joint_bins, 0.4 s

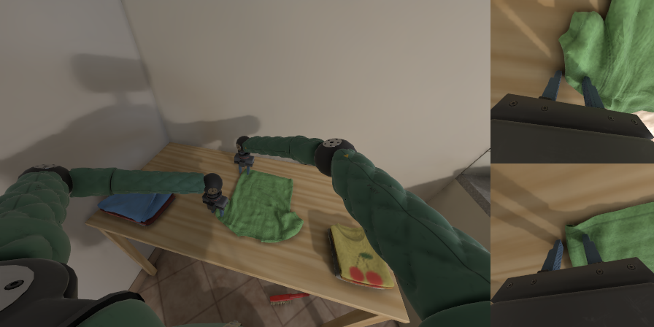R joints 80 -7 -115 48 -82 65 -121, 886 224 814, 0 0 -100, -5 -100 0, 38. L joints 57 60 -88 120 61 -75 55, 576 280 814, 0 0 -100, -15 -99 0, 40. Torso joints 788. Base. Camera 146 28 1555, 73 19 -66, 25 -97 0

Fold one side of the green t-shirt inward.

128 128 128 128 128 129 128 44 127 128 128 129 126 129 130 44 128 128 128 128
